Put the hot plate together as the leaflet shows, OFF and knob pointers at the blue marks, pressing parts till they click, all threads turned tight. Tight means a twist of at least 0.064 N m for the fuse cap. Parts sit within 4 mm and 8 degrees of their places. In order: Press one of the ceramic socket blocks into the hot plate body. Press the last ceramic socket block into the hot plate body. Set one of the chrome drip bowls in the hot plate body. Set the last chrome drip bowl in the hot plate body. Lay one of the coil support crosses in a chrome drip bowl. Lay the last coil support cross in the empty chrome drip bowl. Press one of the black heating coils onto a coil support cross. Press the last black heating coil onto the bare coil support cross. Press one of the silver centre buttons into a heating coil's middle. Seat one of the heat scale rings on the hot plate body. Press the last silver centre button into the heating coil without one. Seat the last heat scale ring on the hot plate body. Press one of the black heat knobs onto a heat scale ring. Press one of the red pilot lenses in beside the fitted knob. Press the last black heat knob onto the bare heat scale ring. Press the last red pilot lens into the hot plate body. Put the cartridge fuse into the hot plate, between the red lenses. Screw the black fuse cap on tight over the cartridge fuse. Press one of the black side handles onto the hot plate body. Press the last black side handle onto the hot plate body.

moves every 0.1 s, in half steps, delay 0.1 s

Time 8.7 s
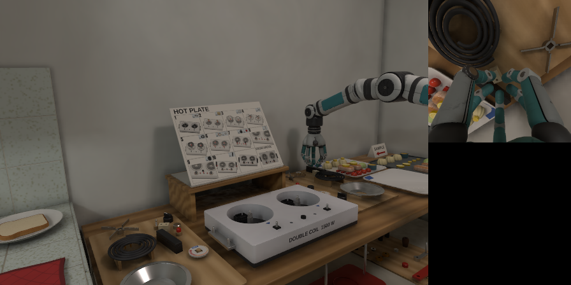C510 R620591585500600500466500594030t500474645i520493644m513517644r487517644l480494644e657503493

hold
R504498498m501502501r499502501
hold
hold
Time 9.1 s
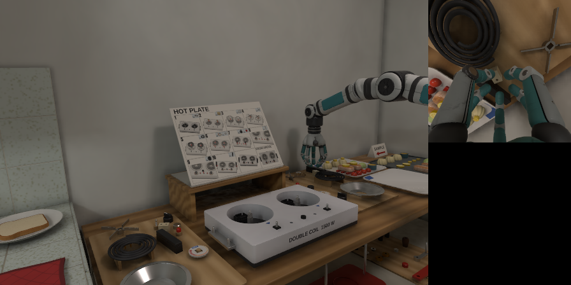C510 R620591584500600500466500594038t500473647i526492646m515522646r485522646l475492646e657502493

hold
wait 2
R503518499502496501500
R507536500502492501500
R507538500
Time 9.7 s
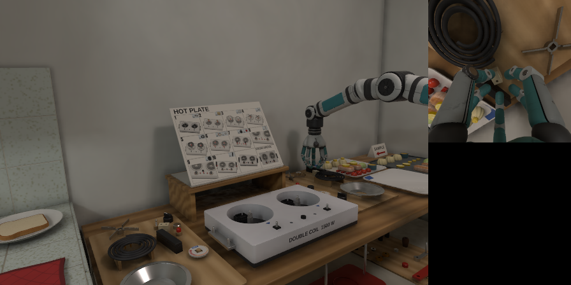C510 R621597585500600500463500593038t500473647i526492646m515522646r485522646l475492646e657504493

R503528499
R501512498
R502502497500498500500t500502500i499500500m500499500r500499500l501500500
R504498498500492500500t500502499i498500499m499498499r501498499l502500499
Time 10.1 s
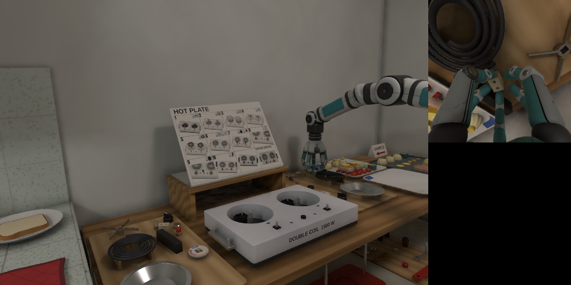C510 R621599585500600500462500593037t500473647i526492646m515522646r485522646l475492646e657506494

R504500498500488500500t500505498i493502497m496494497r504494497l507502497
R504498498500490500500t500508496i489503495m493491495r507491495l511504495
Rt500506497r505493496l509503496
Rt500504499i497501499m498497499r502495498l504501499
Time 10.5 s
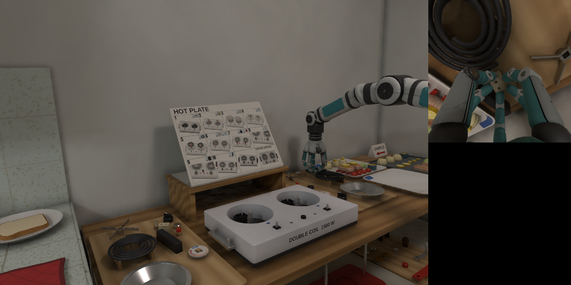C510 R621600584500600500456500590026t500477645i517494642m510514643r489519644l481494644e657506494

Rm500500501
Ri501500501r500494499
Rt500504498r500493498l504501498
hold
